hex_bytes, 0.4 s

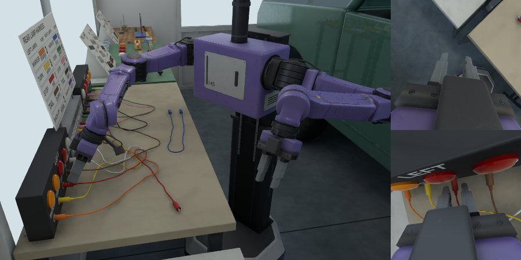R -360 568 796, -46 84 -29, -18 23 96, 24. L 188 510 697, -27 92 -29, -73 0 68, 33. Base. Camera 626, 0 46 89, 100 0 0

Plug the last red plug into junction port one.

7BEB565C082D7976CAAFAA02AAC95591F6F34FCA5F800800800
